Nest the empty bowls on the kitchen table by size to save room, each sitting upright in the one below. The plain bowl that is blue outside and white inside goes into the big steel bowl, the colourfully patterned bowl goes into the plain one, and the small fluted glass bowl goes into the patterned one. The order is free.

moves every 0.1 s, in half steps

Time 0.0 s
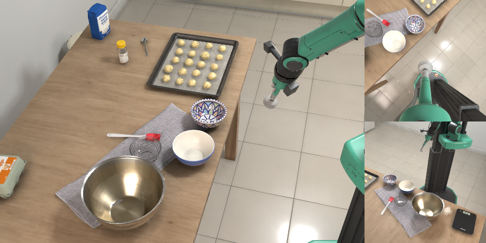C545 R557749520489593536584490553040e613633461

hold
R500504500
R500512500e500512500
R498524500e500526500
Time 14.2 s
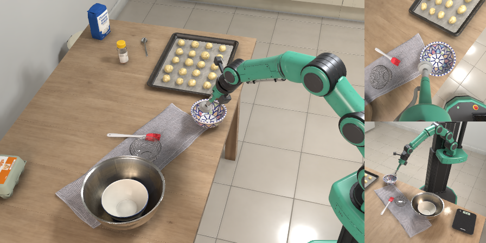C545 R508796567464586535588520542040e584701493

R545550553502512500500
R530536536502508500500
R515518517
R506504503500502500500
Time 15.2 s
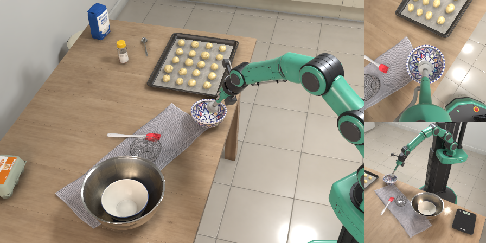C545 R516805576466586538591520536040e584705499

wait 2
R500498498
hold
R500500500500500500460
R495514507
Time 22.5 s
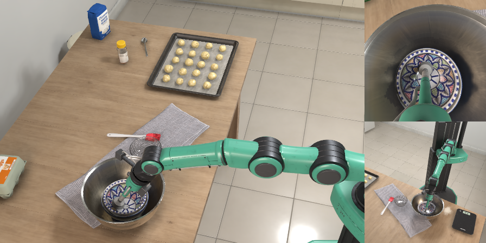C545 R435820480449586508547520586000e546748465

hold
hold
R498516502498500500530
R498510502
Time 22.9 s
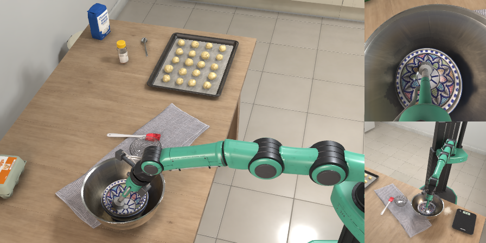C545 R435820480449586508547520586000e546749465

R501494504
R505470507
R514424511500502500500
R524400515
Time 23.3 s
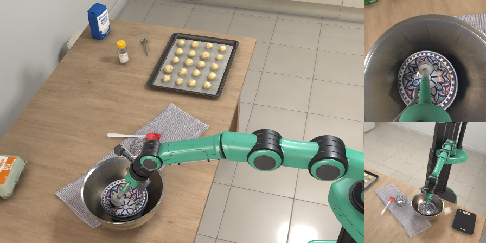C545 R436814482450586508547520586040e548738465

R529392520500502502500
R530400526500504502500
R532408545502508502500
R539426564502512500500
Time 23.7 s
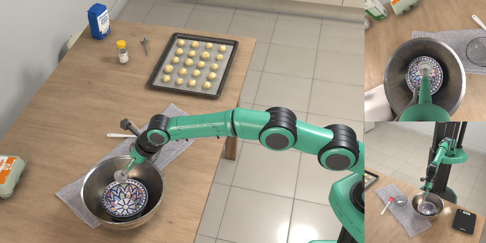C545 R442792488448585510550521584040e554720467

R542448581500514502500
R543470595500516502500
R543494597502516502500
R541512599502516502500
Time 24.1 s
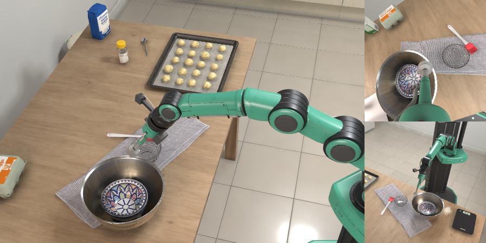C545 R449785505448584515558521579040e561713474

R538530592502516502500
R537548588502516502500
R531566575502514502500
R525578562502512502500
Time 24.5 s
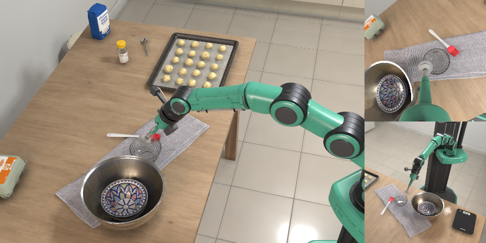C545 R458795527449583522567522571040e563715481

R519572542502508502500
R511550527502504502500
R508524512
hold
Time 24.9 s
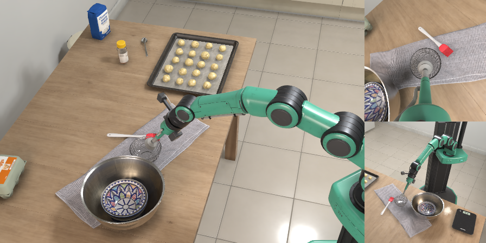C545 R460807534449583524569523569040e562720485

hold
R500498498
hold
hold
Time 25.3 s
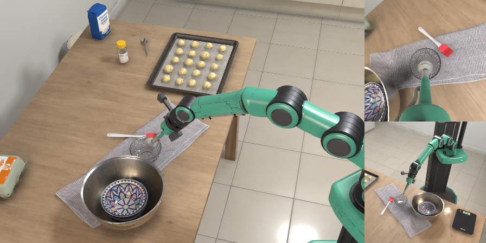C545 R460807534449582525569522569040e562720485

hold
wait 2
R491514504500500500460
R480534510
R467558514500500498500
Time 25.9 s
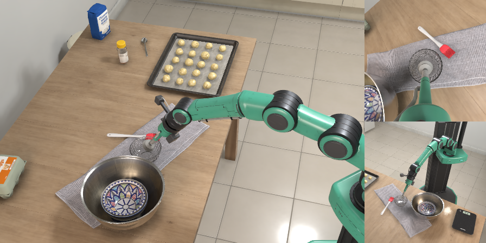C545 R458811535449583525569522569000e560725486

R460566519
R466556516500500500500
R475534512
R482518509
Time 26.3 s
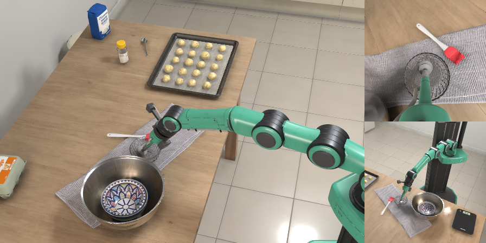C545 R450822538450583524569522569000e554745488

R487518506
R489520506
R493520505
hold
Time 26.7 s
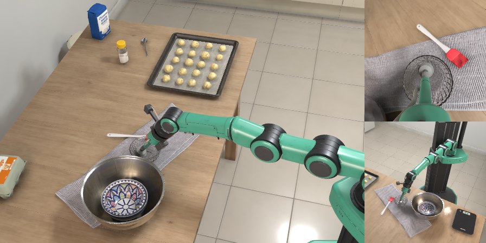C545 R448825539449582525569522569000e553759488

R500516500
hold
hold
R496502501e498510502
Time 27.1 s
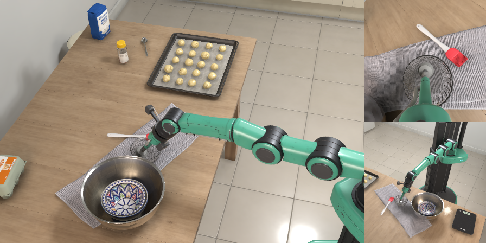C545 R448825539449582525569522569000e553761488

R493484503e500478502
R493454503
R498424500
R505410497
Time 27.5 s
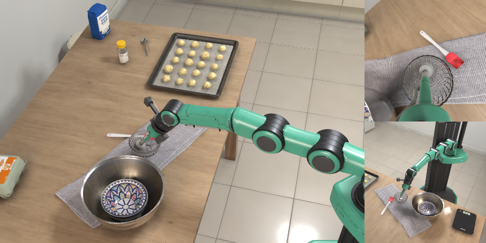C545 R448814539449582525569522569000e553749488

R506408491
R501404482498498498500
R498412469499496496500
R493426452499494496500
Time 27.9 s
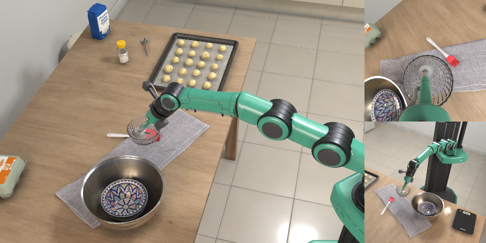C545 R449796535448582524568522570000e555733486

R487442439498492498500
R487466441498490498500
R488486455498492498500
R492498476498496498500
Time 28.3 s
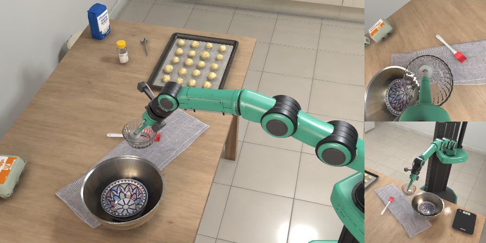C545 R447787523447582521564522574000e556725481

hold
hold
hold
R490502480499496496500
R482502454499492496500
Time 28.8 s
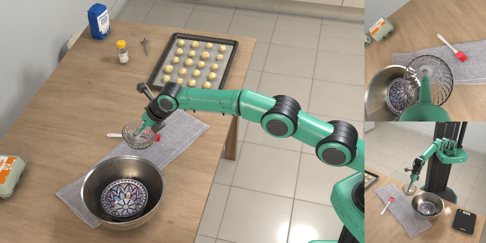C545 R447787522447583520563522574000e556725480

R473502426500488498500
R468502409500486500500
R464508398498484498500
R464518400498484498500
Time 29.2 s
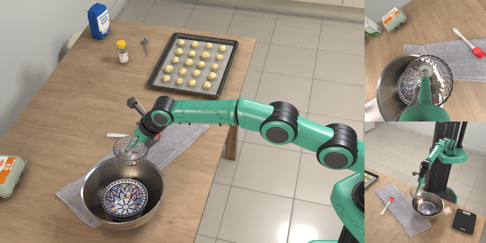C545 R441788501446583515555522581000e553725472

R466536406498484500500
R469552415498486500500
R476576432498488498500
R482592454500492498500
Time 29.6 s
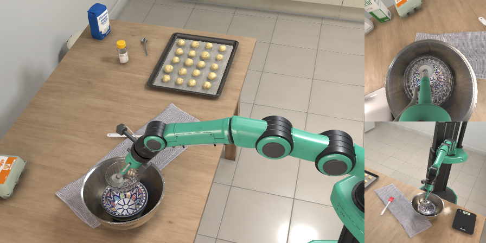C545 R435799483445583509546522586000e550731465

R490592480500496500500
R493582493
R496558501
R498536502
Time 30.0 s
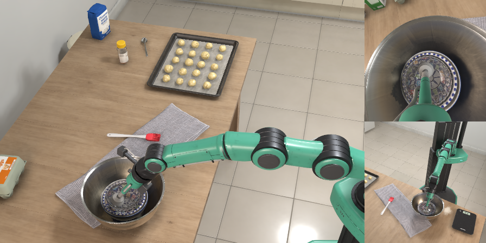C545 R434816480444582508545522587000e548739465

R498524502
R500524502
R498516502
hold
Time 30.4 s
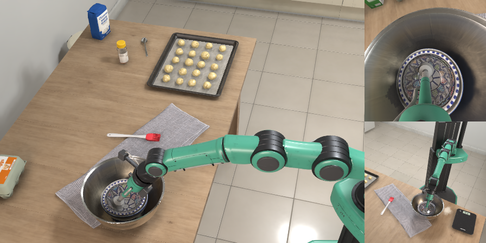C545 R434819480443582508545522587000e547741464

hold
R498512502498500498530
hold
hold
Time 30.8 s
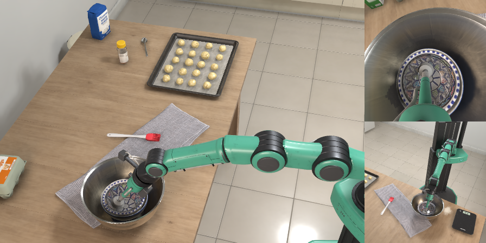C545 R434819480443582508545522587040e547742464

R500510502
hold
hold
R506490501
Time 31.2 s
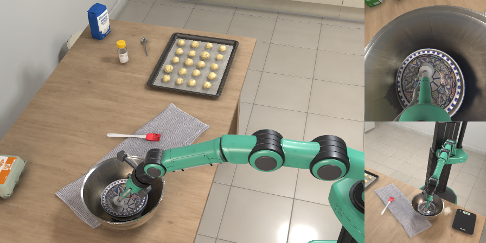C545 R434820480444583508545522587040e547740464

R508476501
R512450500
R521420498
R531404496500500498500
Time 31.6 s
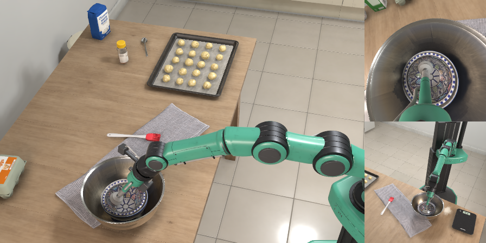C545 R436810480444582508545522587040e550730464

R538402495499500496500
R542404494499500494500
R548408495499500494500
R550410491499500494500
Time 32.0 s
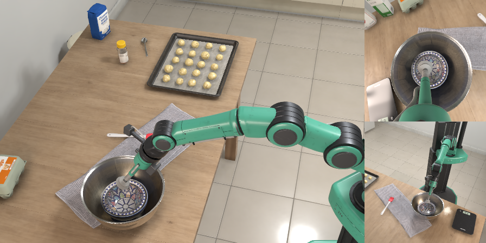C545 R443792479446584508545521587040e558713463

R556412492
R552424493499500496500
R542442495
R523468496
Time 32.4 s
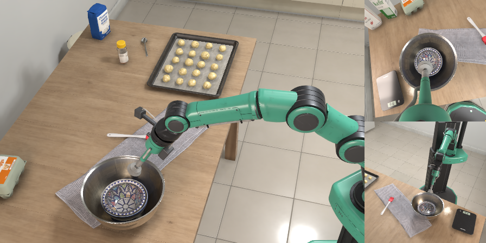C545 R455774477448585507546521586040e568700462

R511486498500500498500
hold
hold
hold
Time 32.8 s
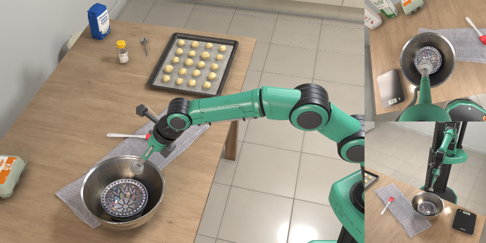C545 R456772477449586507546520586040e569699461

hold
R504498501
R506496501
hold
hold
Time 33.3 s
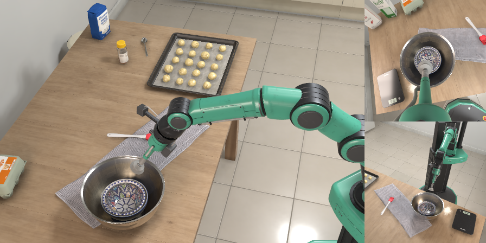C545 R457772477449586507546520586040e569699461

R502498500
hold
hold
hold
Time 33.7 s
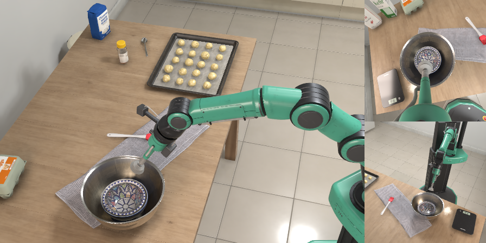C545 R457772477449586507546520586040e569699461

hold
hold
hold
hold
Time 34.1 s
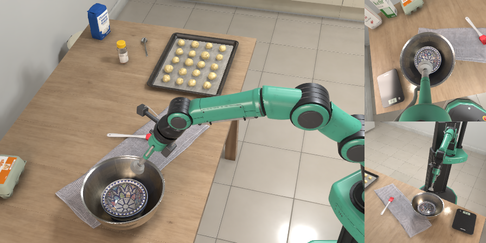C545 R457772477449586507546520586040e569699461

done
